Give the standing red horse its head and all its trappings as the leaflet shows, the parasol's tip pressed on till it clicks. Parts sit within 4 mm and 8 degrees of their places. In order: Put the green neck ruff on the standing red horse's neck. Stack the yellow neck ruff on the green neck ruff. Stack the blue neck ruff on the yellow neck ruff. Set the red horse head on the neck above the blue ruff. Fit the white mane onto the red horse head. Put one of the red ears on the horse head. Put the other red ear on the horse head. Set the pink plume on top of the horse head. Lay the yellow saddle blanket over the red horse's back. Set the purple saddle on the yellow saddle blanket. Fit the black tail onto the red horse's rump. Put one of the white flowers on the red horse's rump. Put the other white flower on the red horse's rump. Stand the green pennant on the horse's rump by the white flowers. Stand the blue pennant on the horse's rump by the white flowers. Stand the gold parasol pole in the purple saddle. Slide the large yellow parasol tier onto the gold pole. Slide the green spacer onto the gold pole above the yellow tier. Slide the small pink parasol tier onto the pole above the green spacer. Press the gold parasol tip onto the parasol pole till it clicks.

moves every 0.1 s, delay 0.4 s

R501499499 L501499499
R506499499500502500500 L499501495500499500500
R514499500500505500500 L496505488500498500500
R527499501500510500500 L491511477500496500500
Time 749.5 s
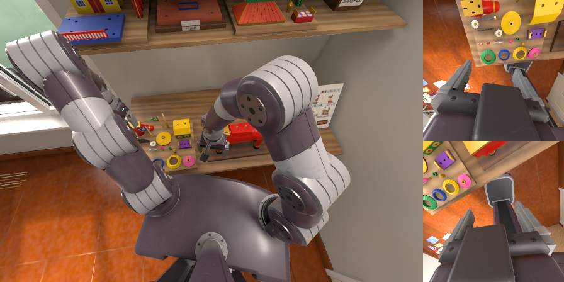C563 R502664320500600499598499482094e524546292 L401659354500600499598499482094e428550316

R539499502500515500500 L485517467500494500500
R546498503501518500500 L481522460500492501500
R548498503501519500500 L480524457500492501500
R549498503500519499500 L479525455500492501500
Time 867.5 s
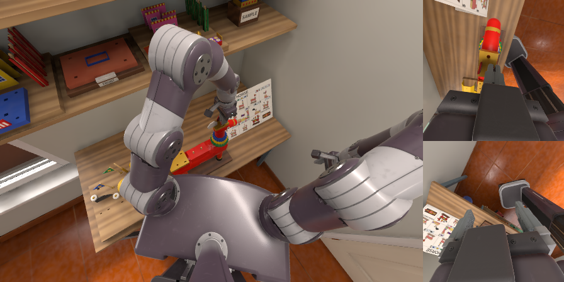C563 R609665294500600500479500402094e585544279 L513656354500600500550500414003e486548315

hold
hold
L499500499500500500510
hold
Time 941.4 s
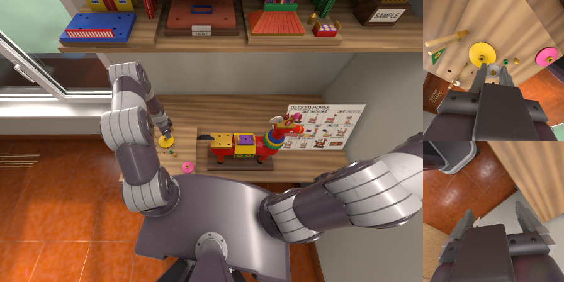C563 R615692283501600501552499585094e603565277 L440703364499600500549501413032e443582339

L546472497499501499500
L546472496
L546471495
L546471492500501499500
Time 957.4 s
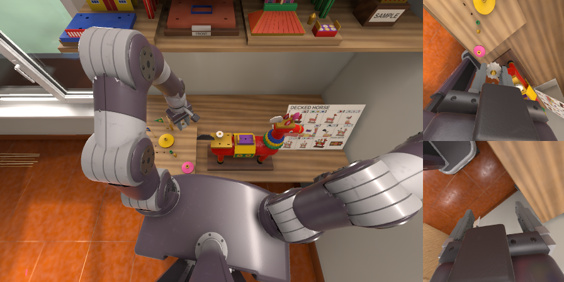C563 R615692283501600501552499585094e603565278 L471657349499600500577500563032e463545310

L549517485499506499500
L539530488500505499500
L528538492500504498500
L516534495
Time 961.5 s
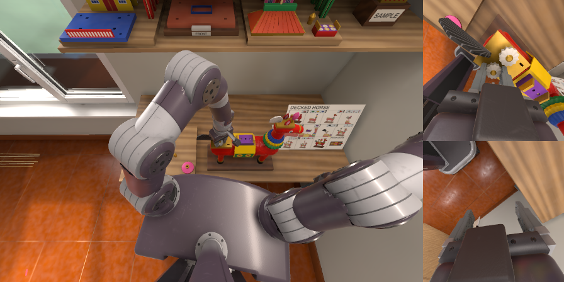C563 R615692283501600501552499585094e602565278 L509678338499600502586500550032e491558313

hold
L498491499
L498481500
L494467502500499500500
L487459506500497500476
L474463512500492500500
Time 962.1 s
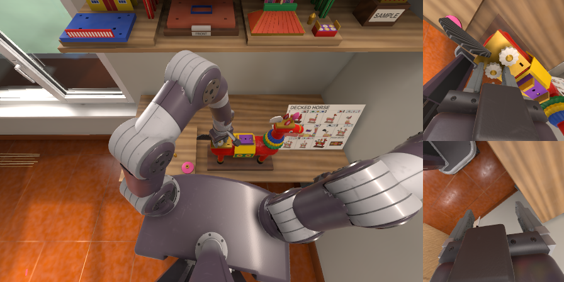C563 R615692283501600501552499585094e602565278 L509678338499600502586500550043e491558313

L462474519499487500500
L454486524499484500500
L449494527500483501500
L448501527500484501500
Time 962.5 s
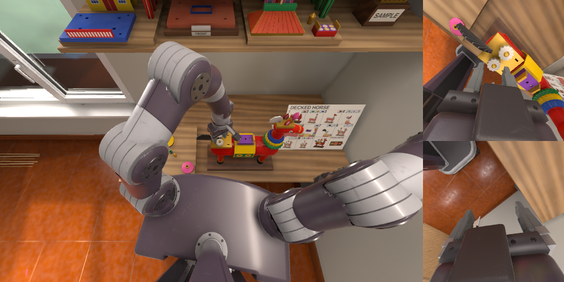C563 R614692283501600501552499585094e602565278 L507666339499600502585500552039e484550308

L448507526500484501500
L449514524500484501500
L451519524500484501500
L453523524501484501500
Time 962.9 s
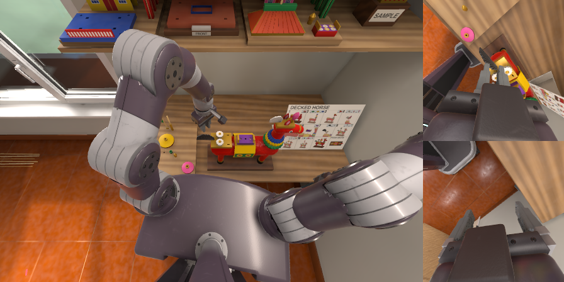C563 R615692283501600501552499585094e603565278 L490659349500600501572500569019e473546309

L453525525501484501500
L454526525501485500500
L454526526501485500500
L456525528501485501500
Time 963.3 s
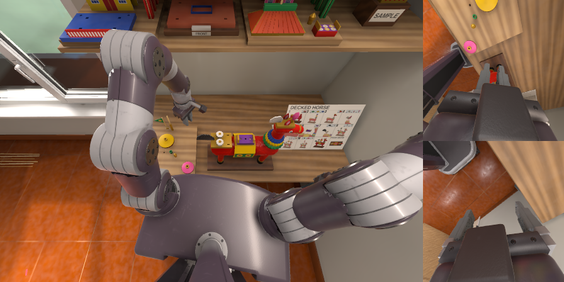C563 R615692283501600501552499585094e603565278 L469664360500600500554501584019e464551319

L458526530501485501500
L460526532501485501500
L462527533501486500500
L467529532501486500500
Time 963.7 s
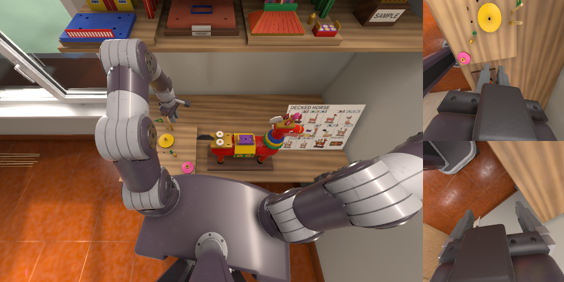C563 R615692283501600501552499585094e603565277 L450675371500600500534500594019e454561330

L472531529501486500500
L482528519501491501500
L492522509
L497512502
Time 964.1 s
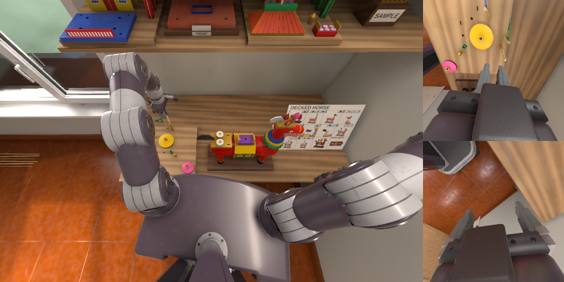C563 R615692283501600501552499585094e603565277 L434686385500600499513501599019e444577340

hold
hold
hold
hold
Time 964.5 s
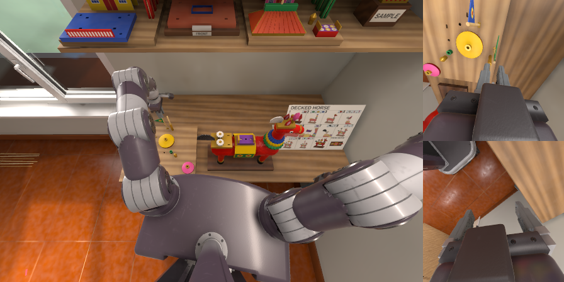C563 R615691283501600501552499585094e603565277 L427698393500600499500501600019e440592345

hold
hold
L500499499
hold
hold
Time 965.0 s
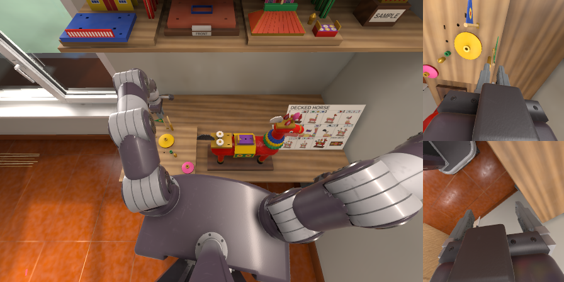C563 R615692283501600501552499585094e603565277 L426699393500600500500500600019e439593345

hold
L499505499
L498512499
L498519498
L499524499
L499528499
L499527499
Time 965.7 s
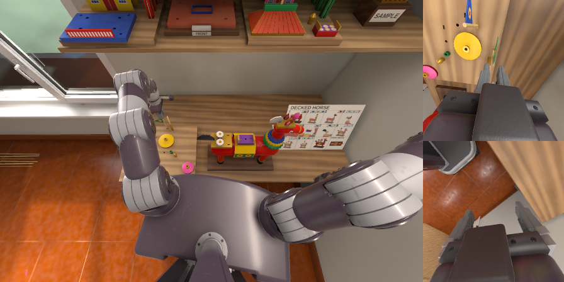C563 R615692283501600501552499585094e603565277 L426700393500600500500500600019e439593345

L500525499
L500523499
L500517499
L500510499
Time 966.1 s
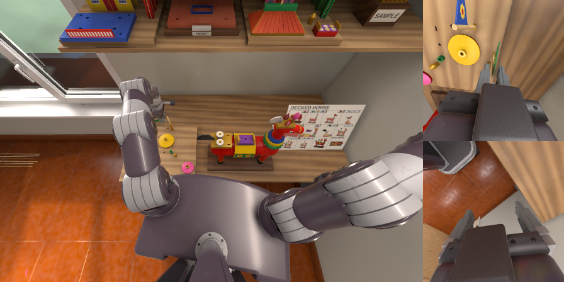C563 R615692283501600501552499585094e603565277 L426711393500600500500500600019e439602346

L500505499
hold
hold
L500499499500500500488
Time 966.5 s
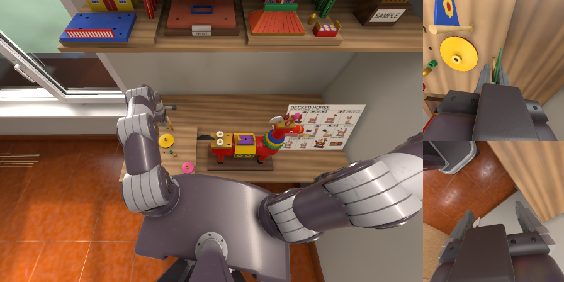C563 R615691283501600501552499585094e603565277 L426720393500600500500500600019e438612347

hold
hold
hold
L500498499
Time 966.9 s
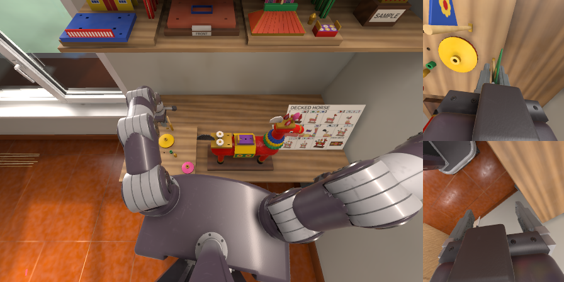C563 R615692283501600501552499585094e603565277 L426721393500600500500500600019e438613347

L500493499500500500497
L500487499
L499484499
L499485499
L500491499
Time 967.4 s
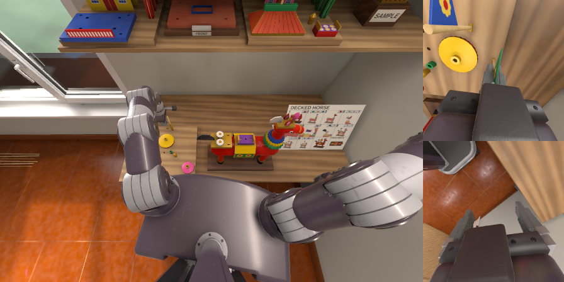C563 R615692283501600501552499585094e603565277 L426721393500600500500500600006e438613347

L500496500
hold
hold
L500491497
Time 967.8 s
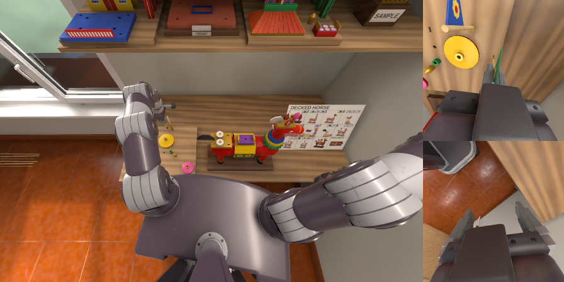C563 R615692283501600501552499585094e603565277 L425715393499600500500500600006e438607347

L499480494
L499468486
L500460476
L508458469
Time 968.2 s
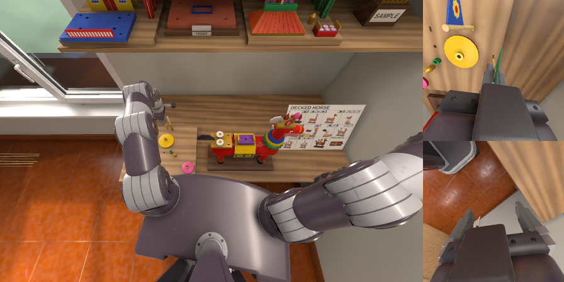C563 R615692283501600501552499585094e603565277 L426714393500600500500500600006e439607347

L519460467
L531464470
L539468473499501499500
L545471477
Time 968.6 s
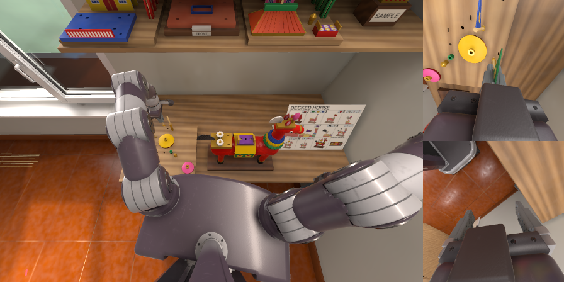C563 R615692283501600501552499585094e603565277 L426701386499600501500499600006e438592344

L547471481
L548472483
L549471483
L549471484499501499500
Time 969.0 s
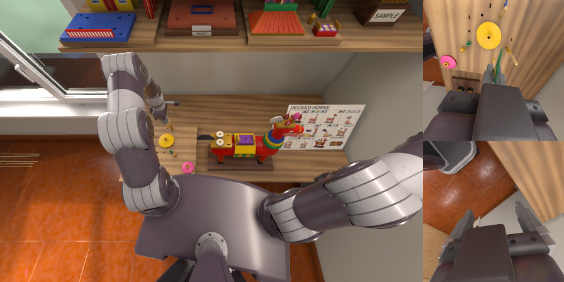C563 R615692283501600501552499585094e603565277 L439686374500600501501499600006e445573336

L549471485
L549472486
L548472486
L549472486499501499500
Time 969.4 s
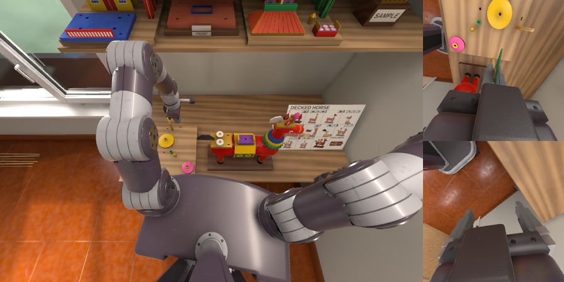C563 R615692283501600501552499585094e603565277 L459674367499600501501499600006e458561328

L550472486
L550472486
L550474486
L548481486500501499500
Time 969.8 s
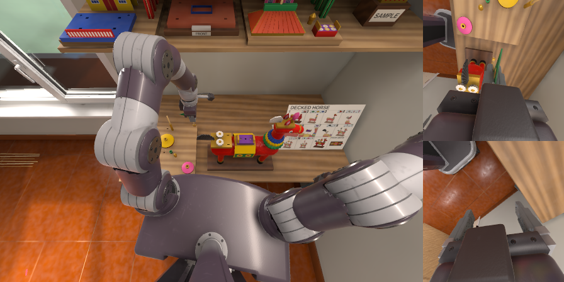C563 R615692283501600501552499585094e603565278 L480662362499600500502500600006e468552319

L546491485
L543508485
L537521486
L523525491
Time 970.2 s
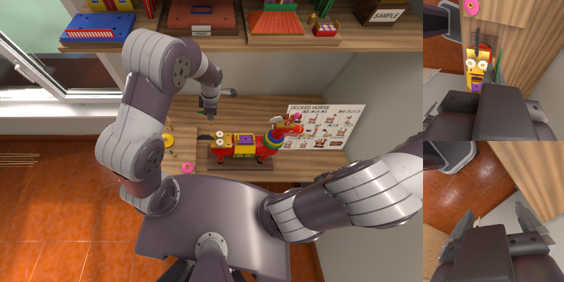C563 R615692283501600501552499585094e603565278 L501651356499600500503500600006e477547311

L510521495
L503512498
hold
hold
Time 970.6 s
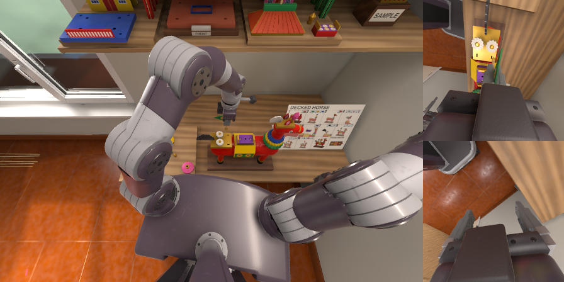C563 R615692283501600501552499585094e602565278 L517656351499600500504500600006e486550310

hold
hold
hold
hold
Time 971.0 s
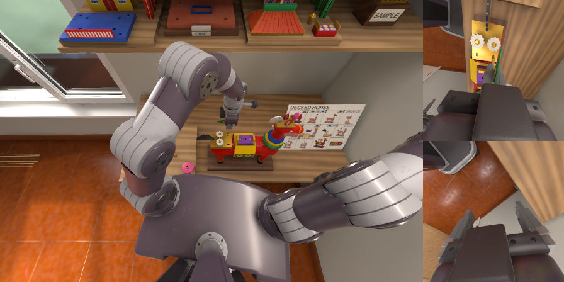C563 R615692283501600501552499585094e602565277 L519660350499600500504500600006e489553312

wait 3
L499500499
L499502499500498501500
L499504499500496502500
L500504499500497502500
L500504499500498501500
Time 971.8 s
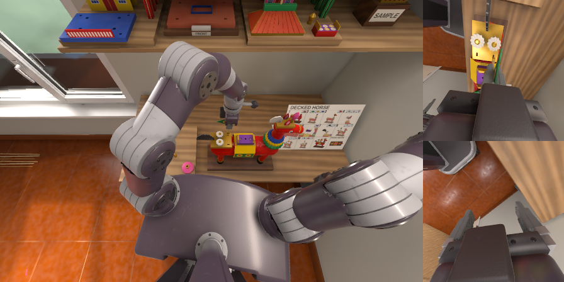C563 R615692283501600501552499585094e602565278 L519660350500600500504500600006e489553312

L499504499
L498505499
L498505499
L499505500
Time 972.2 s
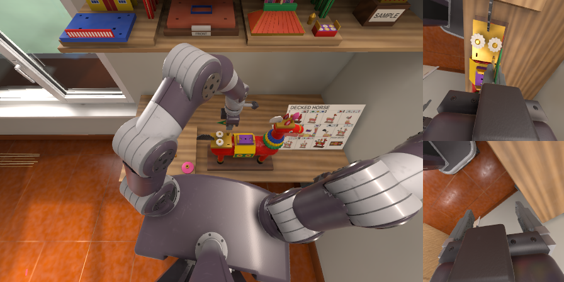C563 R615692283501600501552499585094e602565278 L520662350497600500500500600006e491554313

L499505499
L499504499500500500500
L498503499
L498503500
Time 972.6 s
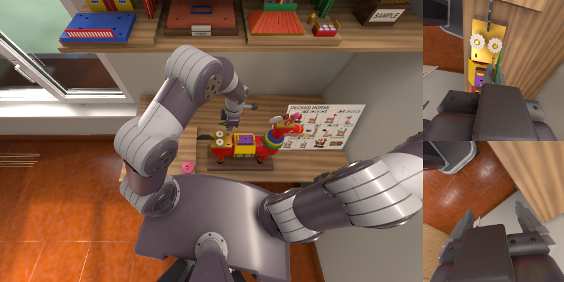C563 R615692283501600501552499585094e602565278 L520664350497600500499500600006e491556313

hold
hold
L499499499
hold
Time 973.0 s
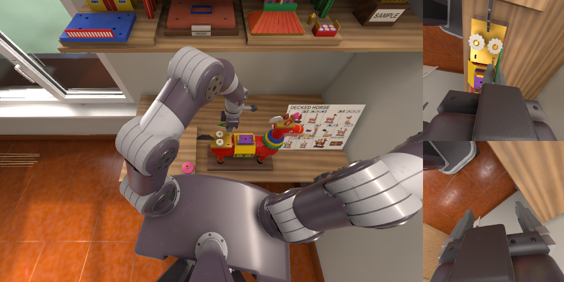C563 R615692283501600501552499585094e602565278 L519667350497600500499500600006e492557314

hold
hold
hold
hold
L498499499500500500510
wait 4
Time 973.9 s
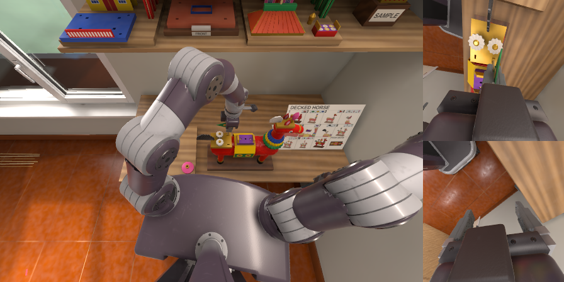C563 R615692283501600501552499585094e602565278 L520667350497600500499500600006e492557314

hold
hold
hold
hold
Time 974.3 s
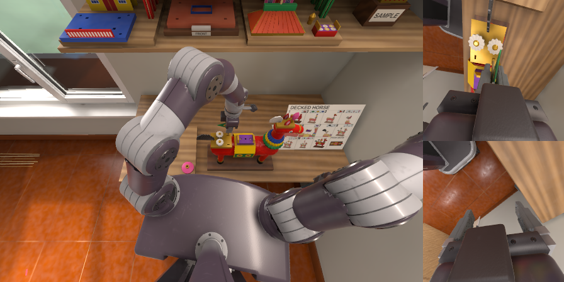C563 R615692283501600501552499585094e602565278 L519667350497600500499500600016e492557314

hold
L499491499
L499481499
L499466499
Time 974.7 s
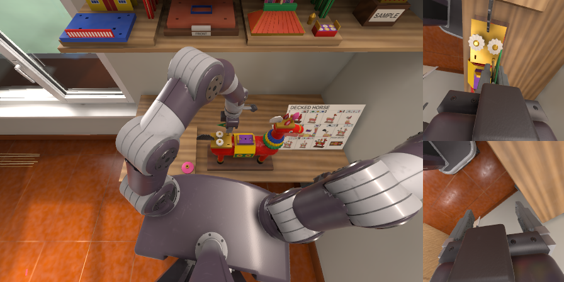C563 R615692283501600501552499585094e602565278 L519667350497600500499500600016e492557314

L498456499
L495453500
L490457501500500500503
L478471504
